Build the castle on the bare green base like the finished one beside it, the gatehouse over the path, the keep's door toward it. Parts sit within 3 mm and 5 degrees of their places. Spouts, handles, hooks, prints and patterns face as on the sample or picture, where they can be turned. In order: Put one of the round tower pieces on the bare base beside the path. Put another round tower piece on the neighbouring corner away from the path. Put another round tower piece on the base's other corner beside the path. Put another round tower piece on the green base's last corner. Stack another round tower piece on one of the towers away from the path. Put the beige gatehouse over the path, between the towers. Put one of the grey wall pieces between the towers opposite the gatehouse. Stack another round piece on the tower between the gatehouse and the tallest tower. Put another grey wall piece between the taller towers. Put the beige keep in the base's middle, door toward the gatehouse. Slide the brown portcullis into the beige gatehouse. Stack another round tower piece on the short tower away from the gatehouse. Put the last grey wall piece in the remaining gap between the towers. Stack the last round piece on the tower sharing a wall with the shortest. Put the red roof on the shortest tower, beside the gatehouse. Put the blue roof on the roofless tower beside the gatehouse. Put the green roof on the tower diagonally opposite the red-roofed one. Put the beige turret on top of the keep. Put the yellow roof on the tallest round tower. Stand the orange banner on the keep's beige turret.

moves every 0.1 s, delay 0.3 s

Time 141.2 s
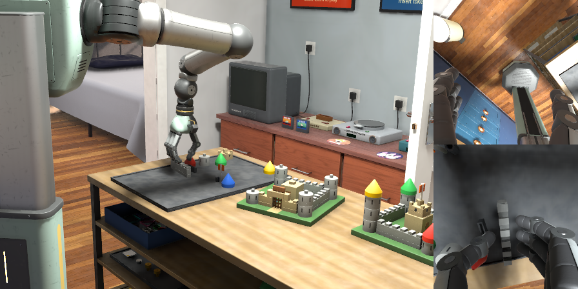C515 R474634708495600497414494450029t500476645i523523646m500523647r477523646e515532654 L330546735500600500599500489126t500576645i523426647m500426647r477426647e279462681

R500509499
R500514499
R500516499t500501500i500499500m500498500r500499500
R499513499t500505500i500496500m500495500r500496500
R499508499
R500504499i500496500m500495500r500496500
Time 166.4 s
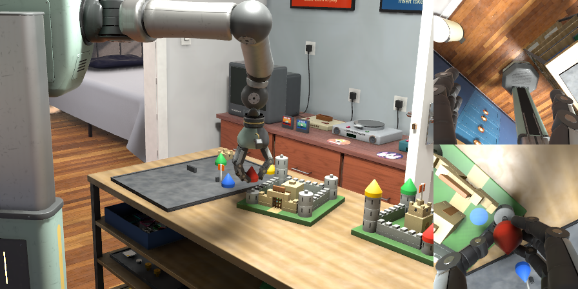C515 R528628640499600499402499481035t500475644i523517646m500528647r477516645e520515580 L330545734500600500599500489126t500576645i523426647m500426647r477426647e280462681

R499500499
hold
hold
hold
hold
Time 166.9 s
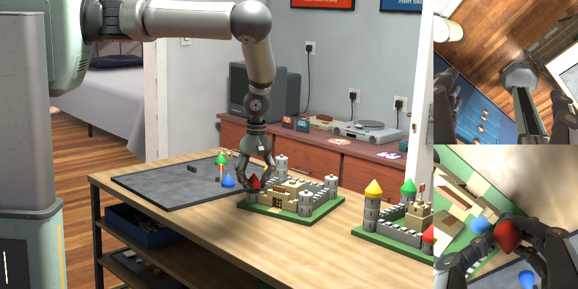C515 R529632638499600499401499483035t500475644i523517646m500528647r477516645e520515580 L330546735500600500599500489126t500576645i523426647m500426647r477426647e280462681

R499499500
R498499500
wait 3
R499501499500500499500
R499502499499500498500
R499504499499500498500
R499505499
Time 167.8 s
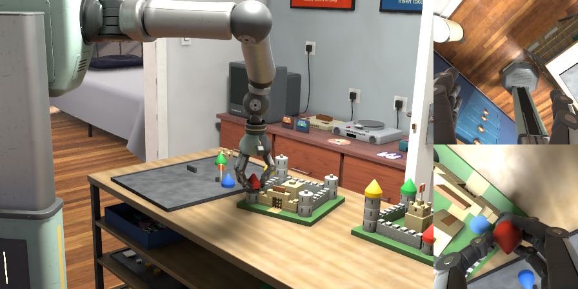C515 R529632638499600499401499483035t500475644i523517646m500528647r477516645e520515580 L330546735500600500599500489126t500576645i523426647m500426647r477426647e280462681

R499506499
R499506499
R499505499
R499504499
hold
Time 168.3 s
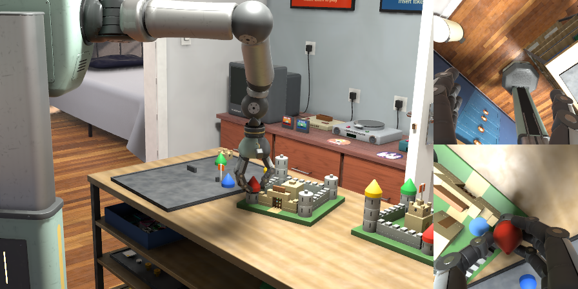C515 R529635638501600498401501483035t500475644i523516646m500528647r477516645e521516582 L330546735500600500599500489126t500576645i523426647m500426647r477426647e280462681

hold
Rt500518494i500493498m500483496r500495499
R499500499t500506499i500498500m500494499r500498500
R499499499t500499500i500501500m500501500r500501500
hold
R499499499t500499500
R499498500i500501500m500501500r500501500
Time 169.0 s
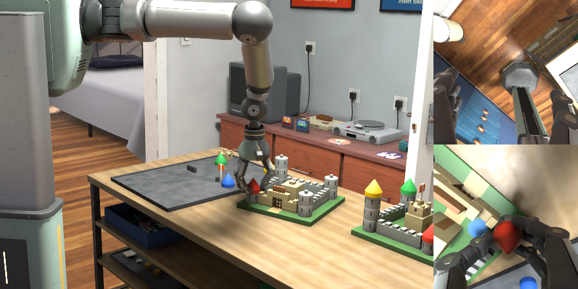C515 R529636638501600498401501483036t500475644i523517646m500529647r477517646e521516583 L330546735500600500599500489126t500576645i523426647m500426647r477426647e280462681

R499497500t500498500i500503500m500503500r500503500
R499497499t500493500i500510500m500506500r500511500
R499497499t500488500i500517500m500509499r500518500
R499496499t500491500i500517500m500506500r500515501
R499492499t500496500i500509500m500502500r500508501
R498488501i500502500m500499500
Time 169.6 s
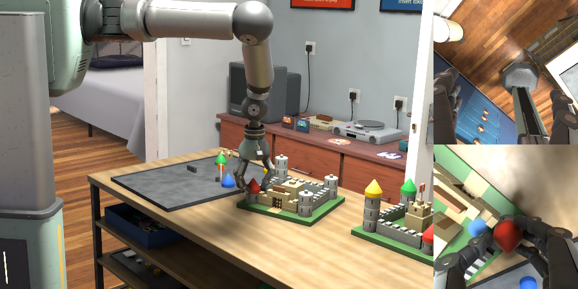C515 R529636638501600498401501483043t500471645i523521646m500532647r477521646e521516583 L330545735500600500599500489126t500576645i523426647m500426647r477426647e280462681

R495485508m500497499
R491483517
R485487530501500501500m500498500e507506518
R480492541e510509531
R477496548
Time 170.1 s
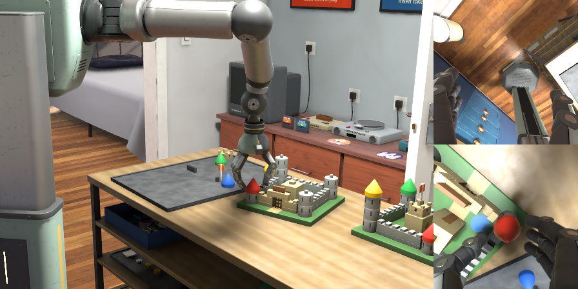C515 R528631639501600498401501483055t500464645i523535646m500537647r477535647e520515581 L330545735500600500599500489126t500576645i523426647m500426647r477426647e280462681

R476500549500499501500
R478502545501499502500
R480503540
R483506532
R487509523
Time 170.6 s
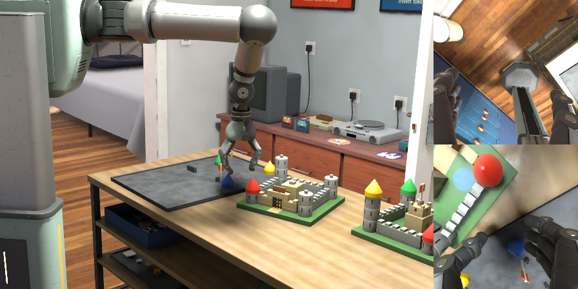C515 R519627662500600499402500482054t500464645i523534646m500535647r477535647e525519599 L330546735500600500599500489126t500576645i523426647m500426647r477426647e280462681

R493509513
R497507505
R499504500
R499501499
R499499499
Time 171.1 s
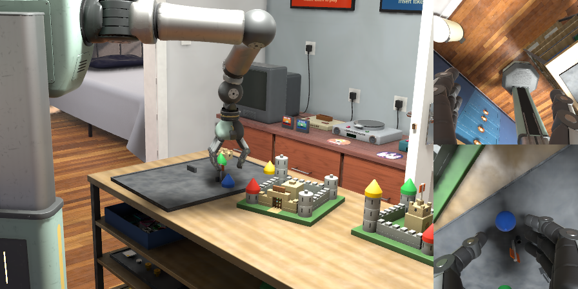C515 R512631678499600499402499482053t500464645i523534646m500535647r477535647e526521616 L330546735500600500599500489126t500576645i523426647m500426647r477426647e280462681

hold
hold
R499503499
R499508499
R499515499
R499520499501500501500
